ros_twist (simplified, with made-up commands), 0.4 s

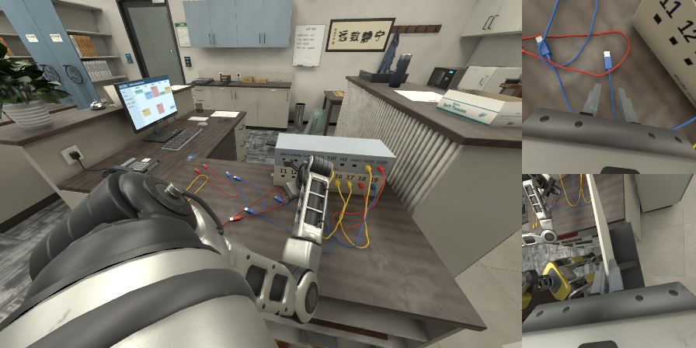R 452 -323 329, 4 58 -82, 77 -54 -35, 4. L 453 394 57, 5 42 -91, 99 -13 0, 28. Base. Head 55 35. Camera 91 72 502, 47 67 -57, 82 -57 0

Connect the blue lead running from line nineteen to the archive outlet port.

right_twist: {linear: {x: 0.000, y: 0.000, z: 0.000}, angular: {x: 0.00, y: 0.00, z: 0.00}}
right_gripper: {position: 0.000}
left_twist: {linear: {x: 0.009, y: 0.022, z: 0.000}, angular: {x: 0.00, y: 0.00, z: -0.07}}
left_gripper: {position: 0.022}
cmd_vel: {linear: {x: 0.000, y: 0.000}, angular: {z: 0.000}}
head: {pan: 0.00, tilt: 0.00}
